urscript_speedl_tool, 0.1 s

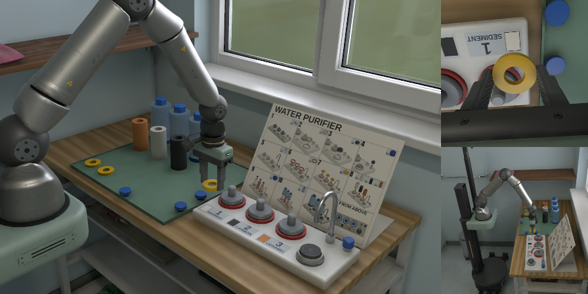R -12 660 1190, 0 100 0, -73 0 68, 53. Base. Camera 765, 1 42 91, 100 -2 0

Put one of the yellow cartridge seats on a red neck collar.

speedl(in_tool([-0.052, -0.226, -0.038, 0.00, 0.00, 0.00]), a=5)
rq_move(144)
set_base([0.000, 0.000, 0.00])
